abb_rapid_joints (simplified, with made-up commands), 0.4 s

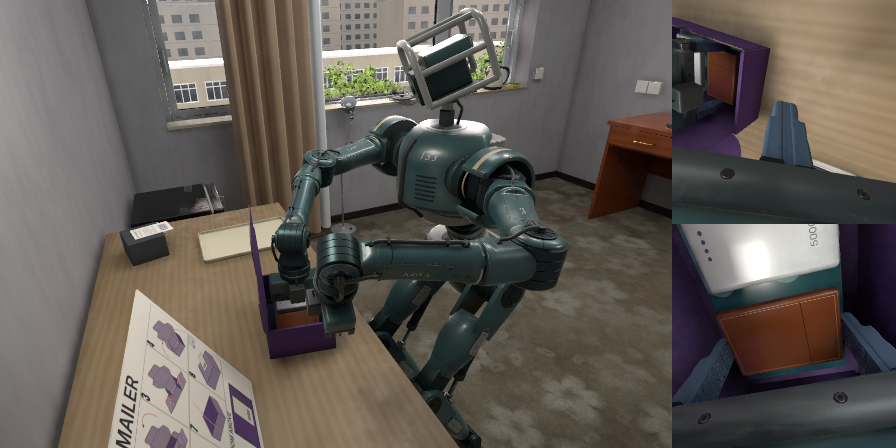R joints 92 -16 -108 46 102 -77 -17, 510 126 830, 3 1 -100, -98 21 -3, 99. L joints 94 58 -87 78 115 -92 9, 501 312 949, -8 -41 -91, 21 88 -42, 0. Torso joints 317. Base. Camera 719 863 1437, -35 -83 -43, -91 41 -4
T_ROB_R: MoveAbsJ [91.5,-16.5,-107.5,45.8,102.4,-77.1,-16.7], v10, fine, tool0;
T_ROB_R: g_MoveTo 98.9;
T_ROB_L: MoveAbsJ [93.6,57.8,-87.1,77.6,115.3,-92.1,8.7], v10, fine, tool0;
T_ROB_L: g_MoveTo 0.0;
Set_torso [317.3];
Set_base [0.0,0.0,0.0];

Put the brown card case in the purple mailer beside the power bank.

T_ROB_R: MoveAbsJ [92.8,-16.9,-109.8,45.8,105.2,-76.2,-17.0], v30, fine, tool0;
T_ROB_R: g_MoveTo 110.0;
T_ROB_L: MoveAbsJ [95.0,57.8,-88.7,77.5,116.1,-91.9,8.5], v20, fine, tool0;
Set_torso [314.4];
Set_base [-0.1,0.0,0.0];
